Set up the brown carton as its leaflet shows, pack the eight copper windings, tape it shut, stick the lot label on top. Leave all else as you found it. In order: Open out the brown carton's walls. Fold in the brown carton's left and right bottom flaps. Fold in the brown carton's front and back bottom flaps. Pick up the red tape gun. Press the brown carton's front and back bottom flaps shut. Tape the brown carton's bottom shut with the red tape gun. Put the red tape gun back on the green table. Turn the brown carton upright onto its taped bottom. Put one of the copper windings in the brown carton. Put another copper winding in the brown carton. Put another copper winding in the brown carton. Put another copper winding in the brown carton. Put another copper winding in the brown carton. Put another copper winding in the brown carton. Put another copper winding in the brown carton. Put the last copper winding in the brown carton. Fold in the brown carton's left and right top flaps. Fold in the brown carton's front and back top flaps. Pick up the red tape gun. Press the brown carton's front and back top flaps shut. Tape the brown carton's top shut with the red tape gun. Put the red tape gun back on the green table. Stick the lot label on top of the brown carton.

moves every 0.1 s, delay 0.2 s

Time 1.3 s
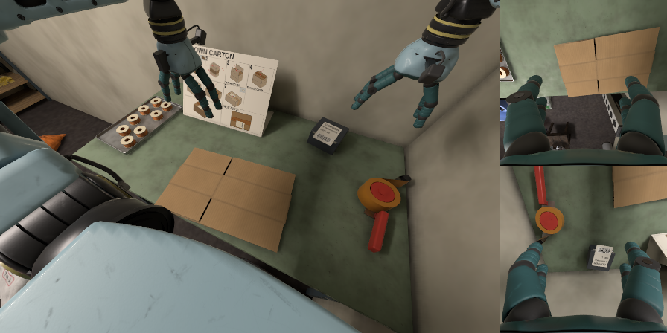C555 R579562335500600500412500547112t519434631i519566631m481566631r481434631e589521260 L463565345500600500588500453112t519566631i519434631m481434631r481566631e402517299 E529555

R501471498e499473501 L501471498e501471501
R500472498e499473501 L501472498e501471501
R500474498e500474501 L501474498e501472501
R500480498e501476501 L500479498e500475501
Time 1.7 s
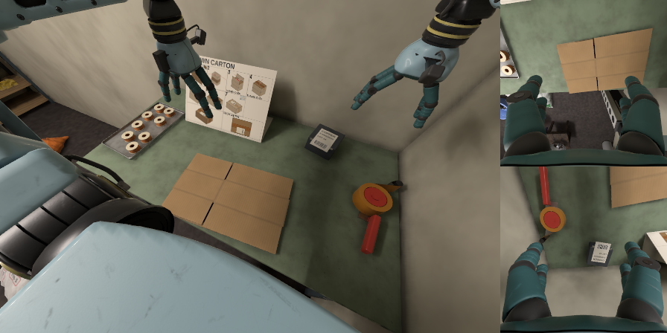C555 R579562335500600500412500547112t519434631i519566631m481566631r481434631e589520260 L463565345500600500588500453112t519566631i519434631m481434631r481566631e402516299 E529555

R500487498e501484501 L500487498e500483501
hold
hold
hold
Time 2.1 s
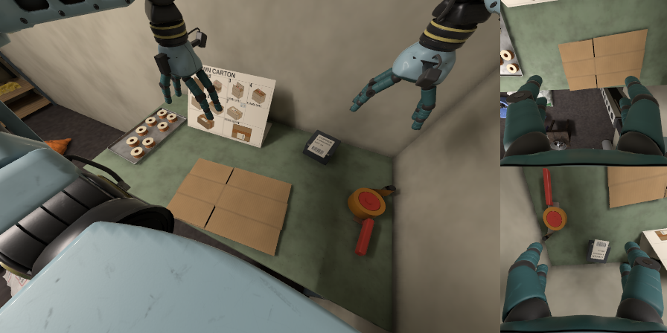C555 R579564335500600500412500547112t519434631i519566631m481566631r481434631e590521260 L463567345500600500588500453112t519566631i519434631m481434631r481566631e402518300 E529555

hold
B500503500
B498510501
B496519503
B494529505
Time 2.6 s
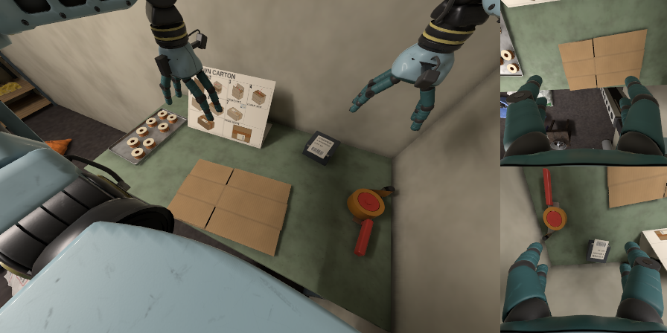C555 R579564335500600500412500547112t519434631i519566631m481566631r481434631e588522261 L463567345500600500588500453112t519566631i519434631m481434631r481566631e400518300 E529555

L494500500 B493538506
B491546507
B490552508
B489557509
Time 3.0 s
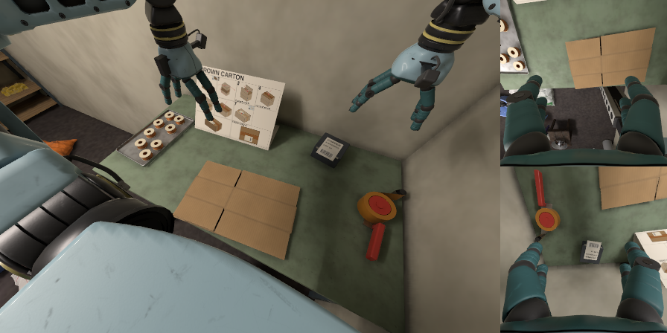C555 R579564335500600500412500547112t519434631i519566631m481566631r481434631e586521262 L462566345500600500588500453112t519566631i519434631m481434631r481566631e397518300 E529555

B488560509
B488561510
B488560510
B489557509
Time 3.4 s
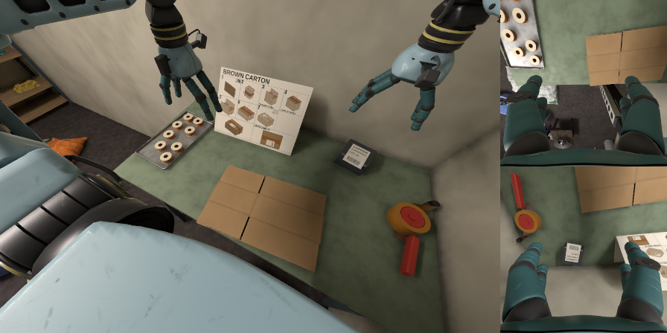C555 R579564335500600500412500547112t519434631i519566631m481566631r481434631e586521261 L463567345500600500588500453112t519566631i519434631m481434631r481566631e398518300 E529555

B489553508
B491547507
B492540506
B494532505
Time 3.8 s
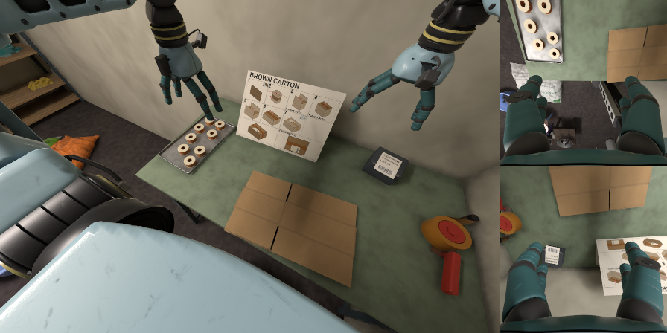C555 R579564335500600500412500547112t519434631i519566631m481566631r481434631e588522260 L463567345500600500588500453112t519566631i519434631m481434631r481566631e400518299 E529555

B496522504
B498512502
hold
hold
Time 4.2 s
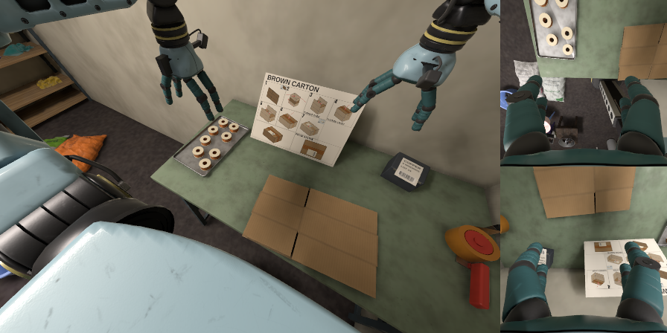C555 R580564335500600500412500547112t519434631i519566631m481566631r481434631e591522259 L464567345500600500588500453112t519566631i519434631m481434631r481566631e403517299 E529555

hold
R499499498
hold
hold
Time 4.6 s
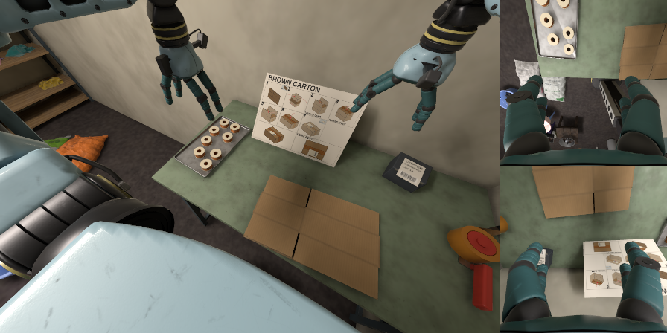C555 R579564335500600500412500547112t519434631i519566631m481566631r481434631e589522260 L463566345500600500588500453112t519566631i519434631m481434631r481566631e401518300 E529555

hold
hold
hold
R519493500507495500500t500512500i500488500m500488500r500512500 L494515517505506499500t500488500i500512500m500512500r500488500
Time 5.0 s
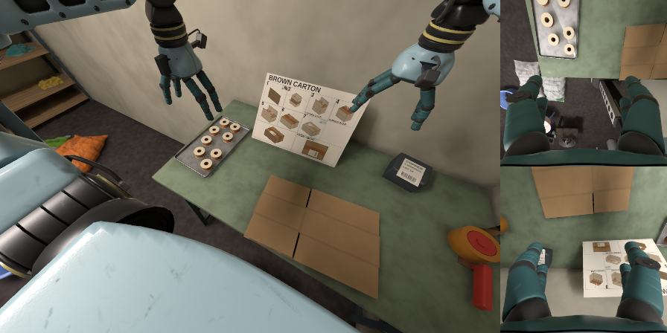C555 R579564335500600500412500547112t519434631i519566631m481566631r481434631e590522260 L463567345500600500588500453112t519566631i519434631m481434631r481566631e402518299 E529555

R537487503513490499500 L484531536510512497500
R552484504517487498500t500511500i500489500m500489500r500511500 L475543551515519498500t500489500i500511500m500511500r500489500
R558485504518486497500t500509499i500490499m500490499r500510499 L471544554518523500500t500489499i500510499m500510499r500490499
R560487501518486496500t500507500i500490501m500490501r500510501 L470541550519528503500t500489500i500511500m500511500r500489500
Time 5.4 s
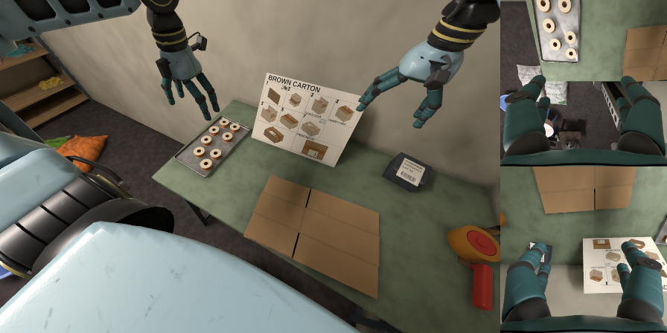C555 R586562337500600508409497541095t519445632i519556632m481556632r481444632e595521256 L460572353502600506584501446096t519556631i519443632m481443632r481557632e399525301 E529555

R560489498518487495500t500503500i500497500m500497500r500503500 L472537544519531506500t500489500i500511500m500511500r500489500
R560492495517487493500t500507500i500490500m500490500r500510500 L477533536519533508500t500488500i500512500m500512500r500488500e489537497
R560495492516488492500t500517499i500475498m500475498r500525498 L482529530518533510500t500488500i500512500m500512500r500489500e494514495
R560498489515488491500t500505500i500494500m500494500r500506500 L488525525517533512500t500488500i500511500m500511500r500489500e497499495
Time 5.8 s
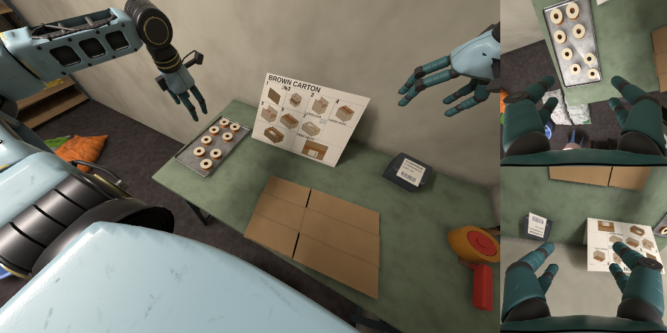C555 R606558338501596528403494525080t519451631i519548632m481548632r481452632e605523246 L450586370505597524563516424073t519543631i519455631m481455631r481545631e394540301 E529555

R560502486514488490500t500495500i500507499m500507499r500493499 L493522521516533513500t500488500i500512500m500512500r500488500
R559506483513489489500 L500519518515534513500t500488500i500512500m500512500r500488500
R557509479512489488500 L505516515514534513500t500488500i500512500m500512500r500488500
R554513476512490488500 L511513513513534513500t500495500i500512500m500512500r500488500
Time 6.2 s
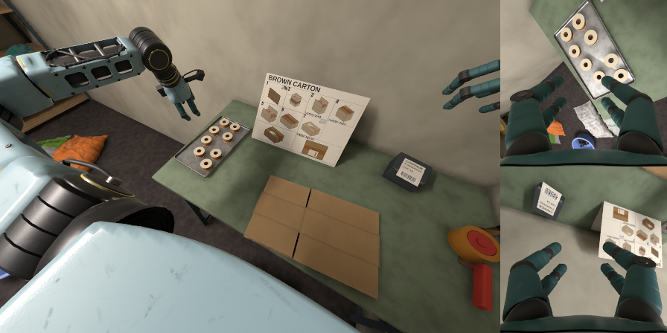C555 R626557336505589545400500510068t519456631i519541632m481541632r481459632e613527236 L446595379505592540528537411045t519529631i519467631m481467631r481533631e393539300 E529555

R552516473511490488500 L515511511513533514500t500495500i500506500m500506500r500494500
R548521470511490488500 L520509509513533514500i500506500m500506500r500494500
R545525467510490487500 L523506508514533515500t500495499i500505499m500505499r500495499
R538531464510490487500 L527503506514532515500t500491497i500513496m500513496r500487496
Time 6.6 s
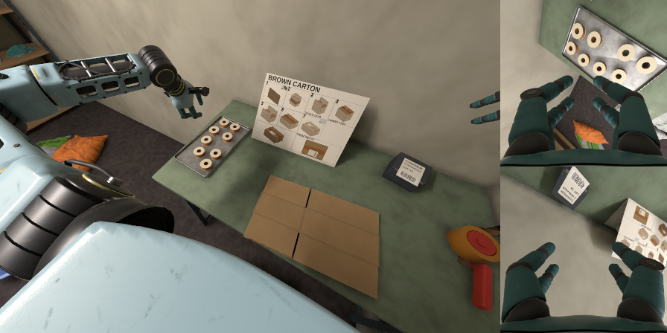C555 R642561330509582556401512500079t519452631i519548631m481548631r481452631e618532226 L449599384508587549491550414026t519521631i519479631m481479631r481522631e393542301 E529555

R532536462510490488500 L530501505514532515500t500499500i500501500m500501500r500498500
R522540460510489489500 L532499503514531515500t500502501
R511542459511489490500 L534497502514531516500
R496542460514489493500 L536494500514531516500r500503501
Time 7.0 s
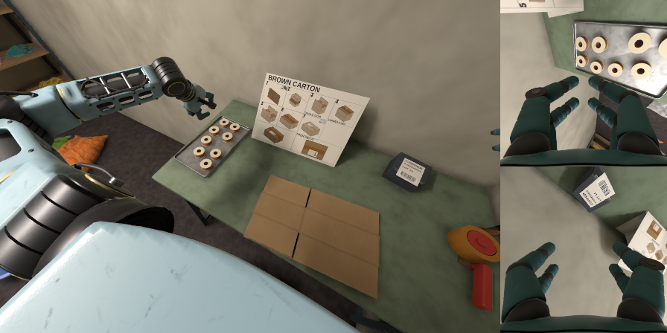C555 R657572318514572568405528489079t519452631i519548631m481548631r481452631e623543207 L459601388515580559447556436013t519514630i519486630m481486630r481514630e395557304 E529555

R482540462518491496500 L538492498514530517500m500499500
R468532469522493501500 L539490496515530517500
R459521477524497506500 L540488495515530518500
R457508487525502510500 L539487493515530518500
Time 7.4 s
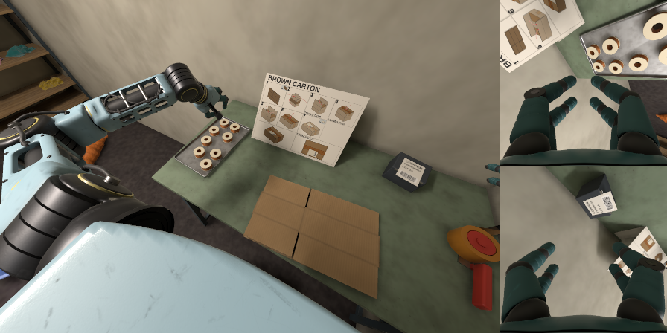C555 R657584307511561579409538484079t519452631i519548631m481548631r481452631e621549193 L470599388521574563422552465020t519518631i519482631m481482631r481517631e398565306 E529555

R461499495523506513500 L538487492515528518500
R472495500518508512500 L531489492512523515500
R482495502512508510500 L523492492509517511500
R488495502508507508500 L516494493507513508500
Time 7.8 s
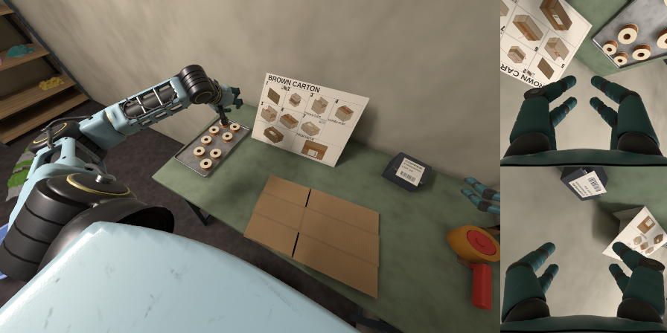C555 R643589302508535593405532496079t519452631i519548631m481548631r481452631e616552178 L485595387529568568406534506020t519518631i519482631m481482631r481518631e405572312 E529555

R489494502506505507500e501493501 L513494494506511507500e503501503
R490494502506505507500e501491502 L512494494506510507500e505503504
R489495503506508509500e502490504 L516493491507513509500e509503506
R489497504507513513500 L523491487510518514500
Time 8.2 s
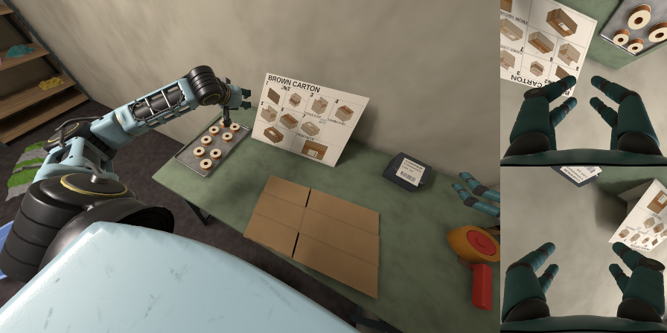C555 R639587302513526596403523507079t519452631i519548631m481548631r481452631e616551178 L491593385533565568405522524020t519518631i519482631m481482631r481518631e407573313 E529555

R489501505505517516500 L528489483512523518500
R489506504502519519500 L530489480513526521500
R488512502498520520500 L528491477513527522500
R485518500493519520500 L526493475513528523500
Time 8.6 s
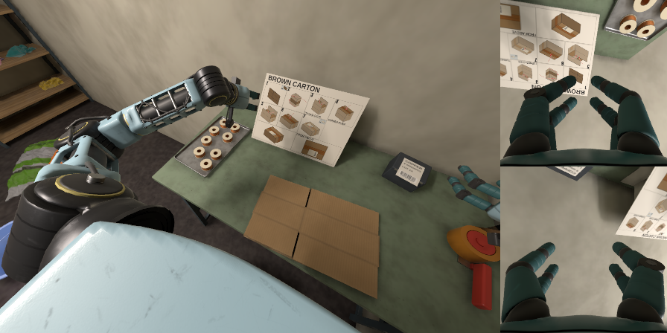C555 R636586304523522595403507522080t519452631i519548631m481548631r481452631e617550180 L499590381536564568411503545020t519518631i519482631m481482631r481518631e411574316 E529555

R480523499489517520500 L521496473511527524500
R474527497485514520500 L517499472510527525500
R468528496482510519500 L513503471508527525500
R462528493479507518500 L509508470506527525500
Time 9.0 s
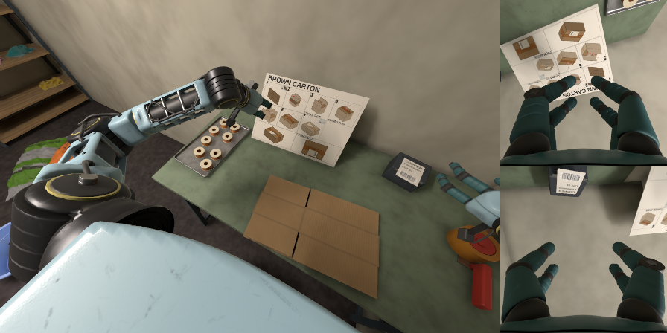C555 R632592304536536586411488543080t519452631i519548631m481548631r481452631e618554184 L508588373540565565432473568020t519518631i519482631m481482631r481518631e415573319 E529555

R457526491478503517500 L503512469504527526500
R452524489477500517500 L498516467502527527500
R450520487476497516500 L492519466500526527500
R448516485476494515500 L486523465497526527500
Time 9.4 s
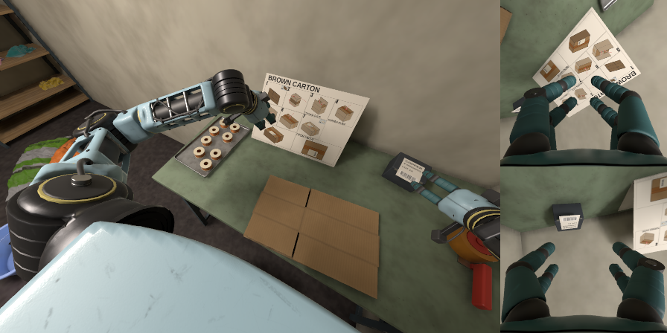C555 R619603302533562571418481554080t519452631i519548631m481548631r481452631e620558189 L511591362538572558468452582020t519518631i519482631m481482631r481518631e417572321 E529555

R447511483476491514500 L480525464494525526500
R447508481477489513500 L475528462491525526500
R447503480478487512500 L470528460488525526500
R449500478478485512500 L465529458485524526500
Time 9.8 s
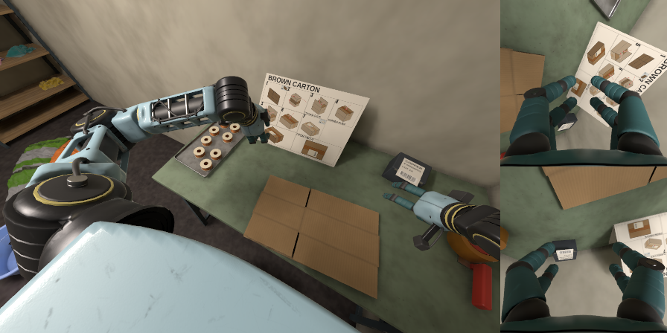C555 R602609296516583553417483553080t519452631i519548631m481548631r481452631e621562196 L507599350529584545509451587020t519518631i519482631m481482631r481518631e416570321 E529555

R458498481482487510500 L469523465486520521500
R474498488 L479514477490512513500
R489499495495496503500
hold
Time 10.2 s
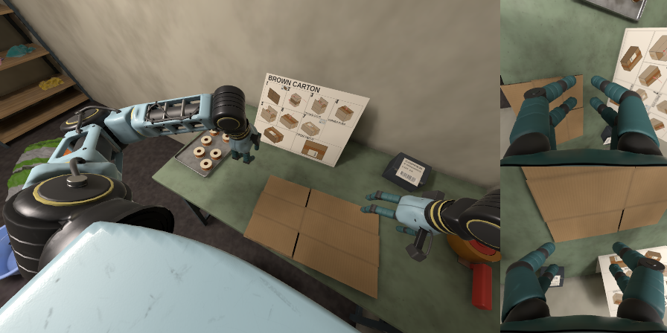C555 R587609289500594535412484545080t519452631i519548631m481548631r481452631e622565202 L497607338516595527541468586020t519518631i519482631m481482631r481518631e413569319 E529555

hold
hold
hold
hold
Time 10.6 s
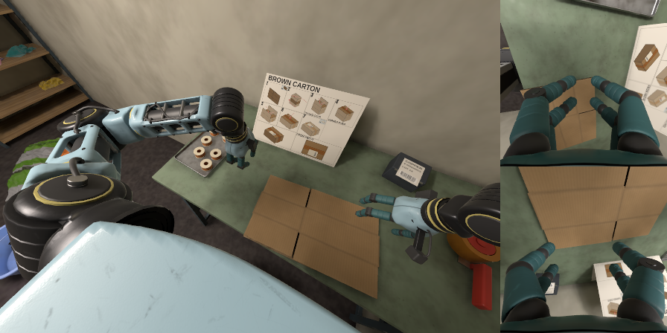C555 R584609288497595530411483542080t519452631i519548631m481548631r481452631e621565204 L495609336512597522546474585020t519518631i519482631m481482631r481518631e413568319 E529555

R499499499 L499500499
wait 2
B497502503
L499499499 B487509511
B473518521
B461525530
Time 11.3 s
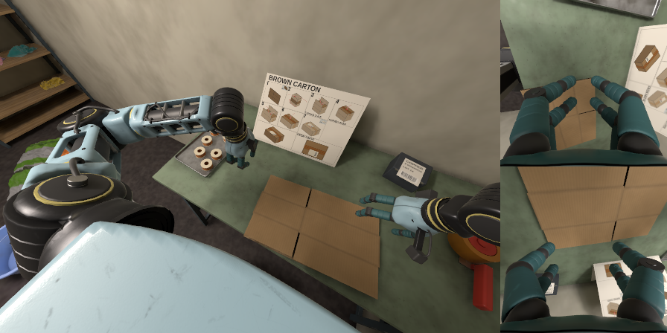C555 R584609288496595530411483542080t519452631i519548631m481548631r481452631e621565203 L495609336512597522546475585020t519518631i519482631m481482631r481518631e413568319 E529555

B455529535
L494499497 B455529535
B462525530
B474517521
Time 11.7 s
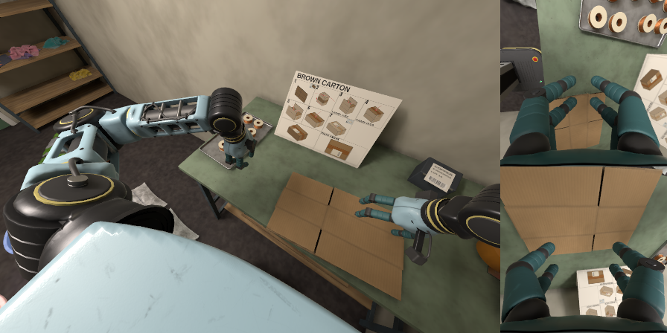C555 R584608288497595531411484542080t519452631i519548631m481548631r481452631e623565204 L495609336513597523546474585020t519518631i519482631m481482631r481518631e414568319 E529555

B488507510
hold
R505502501
hold
